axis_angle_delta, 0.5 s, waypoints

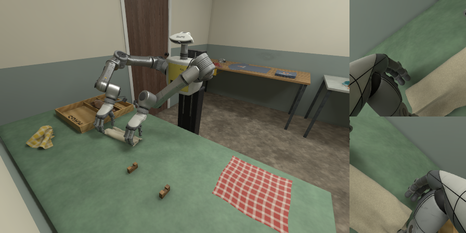R 795 -39 860, 1 0 -100, 98 20 1, 70, tips 12 7 134, 25 94 135, 7 94 135, -11 95 132. L 760 168 860, 1 0 -100, -99 -13 -1, 70, tips 12 -8 134, 25 -94 135, 7 -94 135, -12 -94 132. Base. Camera 1196 766 1410, -70 -52 -50, -61 79 3

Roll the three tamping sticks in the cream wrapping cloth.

right position: 0.1 0.2 -2.3; rotation: -0.01 0.01 -1.00 0.8; thumb: 0.0 0.0 0.0; index: 0.0 0.0 0.0; middle: 0.0 0.0 0.0; ring: 0.0 0.0 0.0
left position: 0.1 0.1 -2.3; rotation: 0.40 0.00 0.92 1.0; gripper: 7.0; thumb: 0.0 0.0 0.0; index: 0.0 0.0 0.0; middle: 0.0 0.0 0.0; ring: 0.0 0.1 0.0
base: 0.0 0.0 0.0
